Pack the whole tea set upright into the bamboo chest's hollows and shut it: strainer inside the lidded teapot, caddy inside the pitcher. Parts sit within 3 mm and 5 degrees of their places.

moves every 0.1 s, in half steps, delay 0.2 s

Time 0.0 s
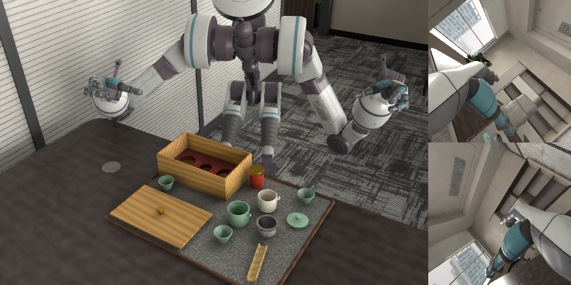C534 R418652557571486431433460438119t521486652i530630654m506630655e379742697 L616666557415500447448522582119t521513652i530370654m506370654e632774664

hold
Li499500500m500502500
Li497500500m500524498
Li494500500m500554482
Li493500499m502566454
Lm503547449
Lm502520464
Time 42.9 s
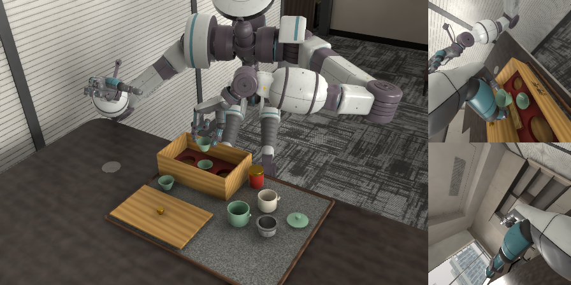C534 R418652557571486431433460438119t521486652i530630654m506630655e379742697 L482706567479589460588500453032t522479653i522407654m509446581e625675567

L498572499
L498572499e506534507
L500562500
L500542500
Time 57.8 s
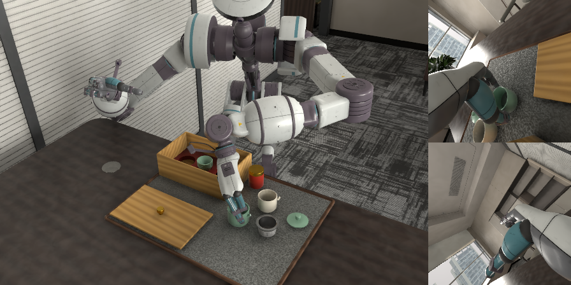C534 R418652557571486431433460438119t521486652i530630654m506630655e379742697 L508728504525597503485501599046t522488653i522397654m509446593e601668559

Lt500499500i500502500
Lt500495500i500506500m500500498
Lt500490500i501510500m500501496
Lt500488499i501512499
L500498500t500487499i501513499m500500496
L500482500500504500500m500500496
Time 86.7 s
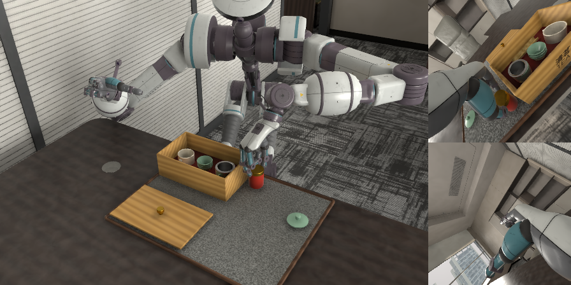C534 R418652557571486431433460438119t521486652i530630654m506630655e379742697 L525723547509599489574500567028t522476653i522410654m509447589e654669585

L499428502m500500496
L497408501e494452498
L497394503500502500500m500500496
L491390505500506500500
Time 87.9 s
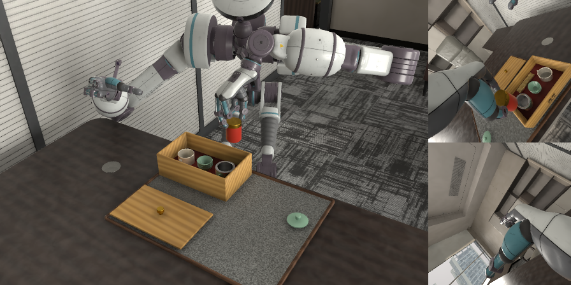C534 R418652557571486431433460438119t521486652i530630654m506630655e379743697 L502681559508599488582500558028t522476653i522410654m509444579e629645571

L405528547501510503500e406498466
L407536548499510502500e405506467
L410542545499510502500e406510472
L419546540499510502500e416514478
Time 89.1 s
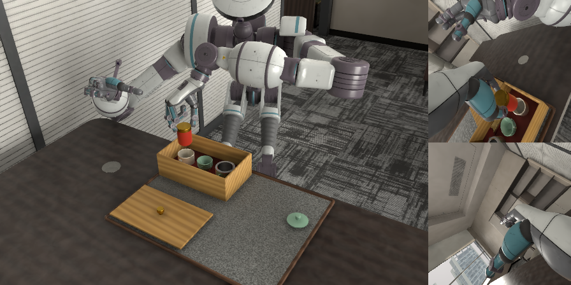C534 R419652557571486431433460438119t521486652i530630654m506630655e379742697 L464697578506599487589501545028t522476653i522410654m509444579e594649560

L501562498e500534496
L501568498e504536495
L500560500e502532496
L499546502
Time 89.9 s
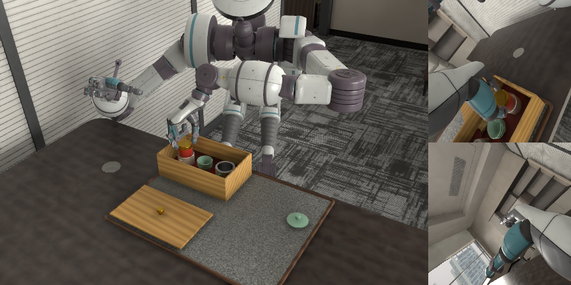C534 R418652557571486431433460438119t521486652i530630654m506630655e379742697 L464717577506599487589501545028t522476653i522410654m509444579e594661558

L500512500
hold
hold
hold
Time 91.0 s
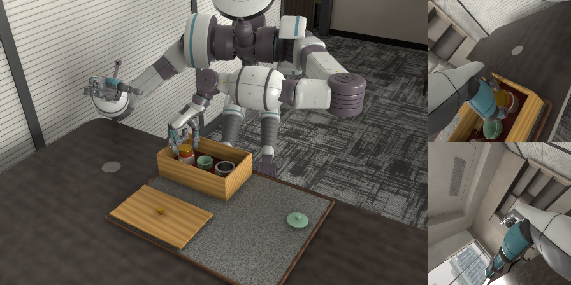C534 R418652557571486431433460438119t521486652i530630654m506630655e379742697 L464720577506599487589501545032t521478653i522407654m509444579e594662558

Lt500504500
Li500497500m500501504
Li500498500m500501508
L503488499m500502509
L507466494m500500508
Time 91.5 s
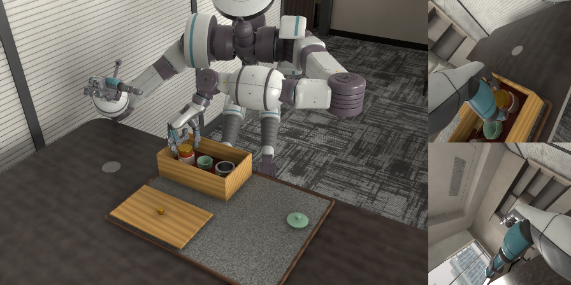C534 R418652557571486431433460438119t521486652i530630654m506630655e379742697 L464720577506599487589501545037t521482653i522404654m509445581e594662558

L525454480498502499500m500500506e531466508
L552456459494506498500
L572462441493506497500
L579472433494506498500
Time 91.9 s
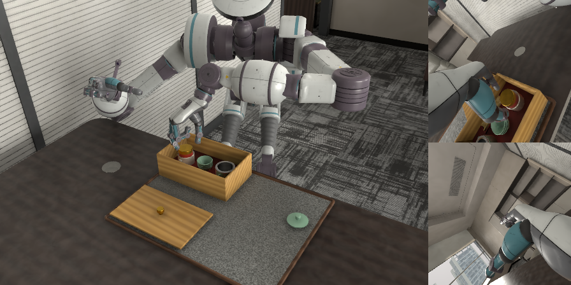C534 R418652557571486431433460438119t521486652i530630654m506630655e379742697 L470712572507599485590501543037t522482653i522403654m509446592e601657560

L580480431494506498500e596494531
L580486431493506497500e592496534
L582490432493506497500e584498537
L582494432494506498500e585502539
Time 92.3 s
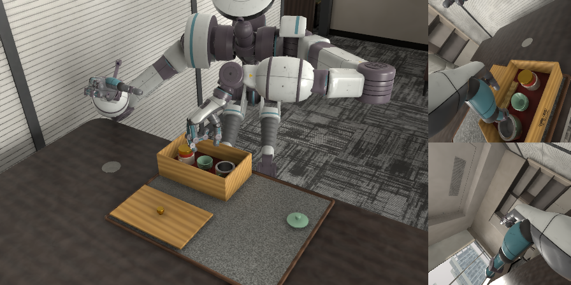C534 R419652557571486431433460438119t521486652i530630654m506630655e379742697 L485707559507598480592502540037t522482653i522403654m509446592e617656564

L583494430493506497500
L583496430493506497500
L583498430493506497500
L582502432494506498500e563510541
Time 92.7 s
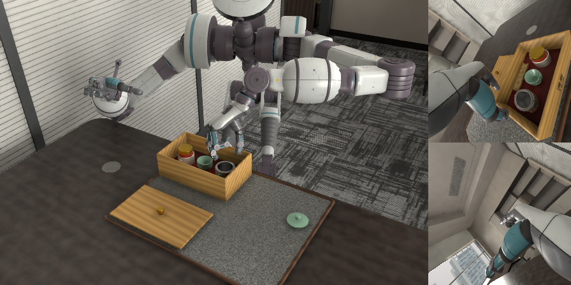C534 R418652557571486431433460438119t521486652i530630654m506630655e379742697 L505705542508596474594502534037t522482653i522403654m509446592e639658575

L582504432493506497500e555506540
L583504430493506497500e550504540
Re502498501 L583506430493506497500
L582512432493506497500
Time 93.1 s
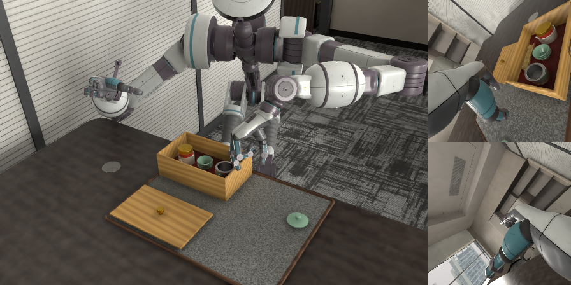C534 R418651557571486431433460438119t521486652i530630654m506630655e379742697 L523706527508595469596502530037t522482653i522403654m509446592e652660584

L582518432493506497500e538516533
L581516430493506497500e533504531
L579526435493506497500
L573534439493506497500
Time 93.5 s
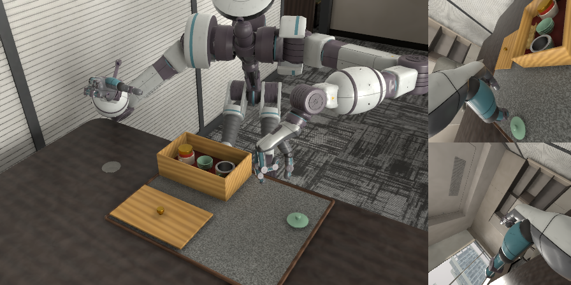C534 R418652556571486431433460438119t521486652i530630654m506630655e379742697 L539708514508593464597501525037t522482653i522403654m509446592e658662589

L559538451494504498500
L538540470496502498500
L517528485496502498500
L504512495
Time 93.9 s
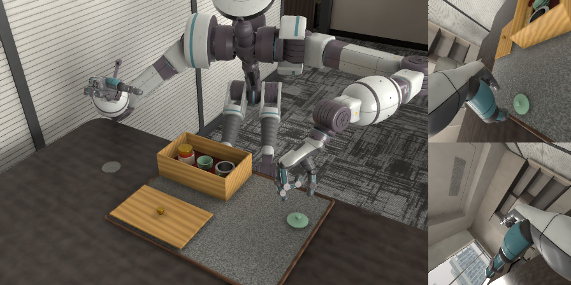C534 R419652556571486431433460438119t521486652i530630654m506630655e379742697 L554717501508591460598501521037t521482653i522403654m509446592e664667594

hold
L499500502
hold
hold
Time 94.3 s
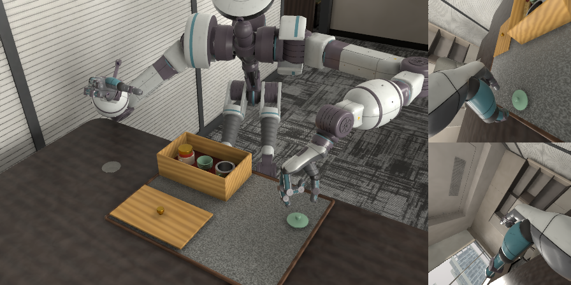C534 R418652557571486431433460438119t521486652i530630654m506630655e379742697 L554718501508591459598500520037t522482653i522403654m509446592e664668595

L497522501t500498500i500501500
L496544500t500495500i500505500
L496558498t500492500i500508500e497512497
L500558500t500490500i501510500e500510500
L500546500t500490500i501509500
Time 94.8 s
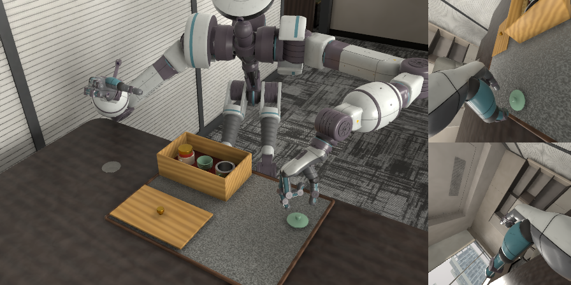C534 R418652557571486431433460438119t521486652i530630654m506630655e379742697 L554725501508591459598500521033t522479653i522406654m509446592e664670594

L500534500t500499500i500502500
L499518502t500503500
Lt500501500i500502500
L500498500t500497500
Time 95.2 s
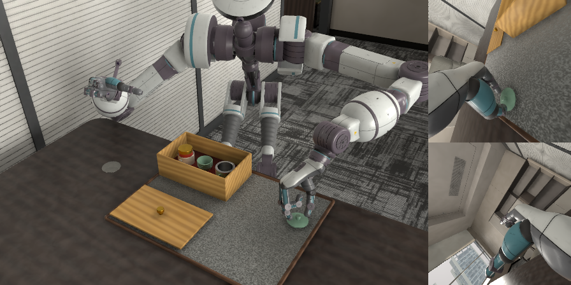C534 R418652557571486431433460438119t521486652i530630654m506630655e379742697 L554734501508591459598500521021t522471653i522414654m509446592e663672594

Lt500496500
Lt500499500i500499500
Lt500496499i500504499m500500499
Lt500498500i500502500m500500501
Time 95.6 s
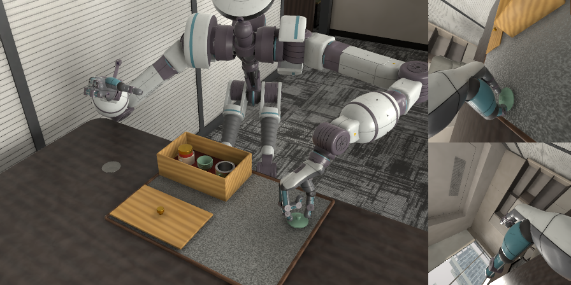C534 R418652557571486431433460438119t521486652i530630654m506630655e379742697 L554734501508591459598500520016t522468653i523417654m509446592e663672594

Lt499497501i500503501
Lt499498501i500502501
Lt500496500i501504500
Lt500494500i501506500
Li500506500
Lt500496500i500505500
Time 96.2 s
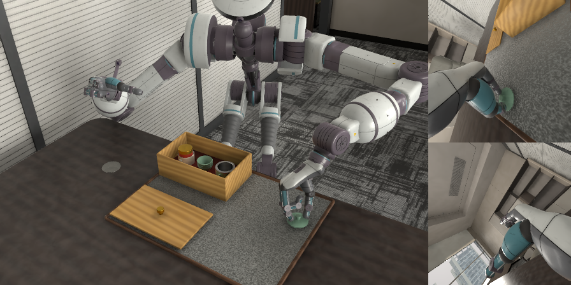C534 R418652557571486431433460438119t521486652i530630654m506630655e379742697 L554734501508591459598500520011t521465653i523421655m509446593e663672594

Lt500495500i501506500
Lt500495500i501506500
Lt500499500i500502500
Lt500496498i500505498m500500499
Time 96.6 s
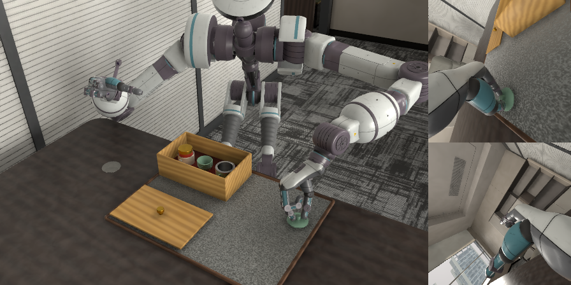C534 R418652557571486431433460438119t521486652i530630654m506630655e379742697 L554734501508591459598500520003t521460654i524427656m509446593e663672594

Lt501492497i501508497m500500496
Lt501493498i501507498
Lt500493499i501507498m500500496
L500490500i501508498m500500496
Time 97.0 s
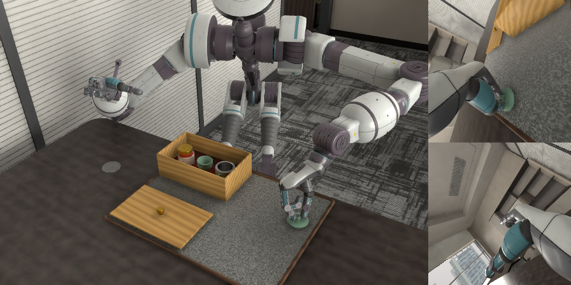C534 R418652557571486431433460438119t521486652i530630654m506630655e379742697 L554734501508591459598500520002t522459653i524428655m509446591e663672594

L499470502500502500500m500500496
L489446511500506500500t501493498m500500496
L474430526500510500500
L456428543500512500500t501492497i501508497m500500496e492472492
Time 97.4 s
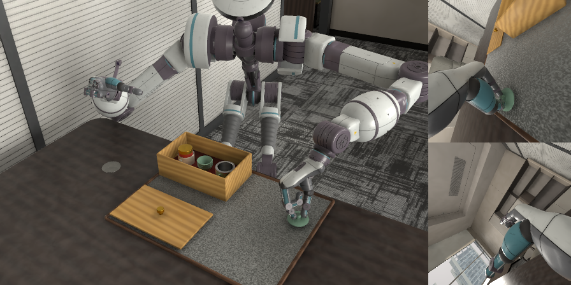C534 R419652556571486431433460438119t521486652i530630654m506630655e379742697 L553730501508591459598500519002t521459654i524428655m509446586e664670594

L445436555501514498500m500500496e489472489
L435446564501516498500t501491498i501509497e486478486
L431456567502516501500t501490498m500499497e482484482
L428462570502516501500e480482481
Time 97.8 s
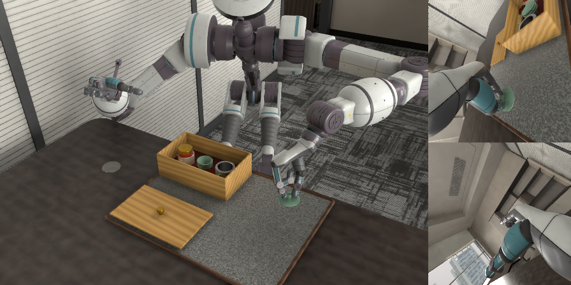C534 R418652557571486431433460438119t521486652i530630654m506630655e379742697 L543715511504590458600500510001t521459653i524428655m509446581e662665592

L425468571502516501500i502510497e475484477
L425472573500516500500e470486473
L424482575502516501500e468488472
L423480572502516501500
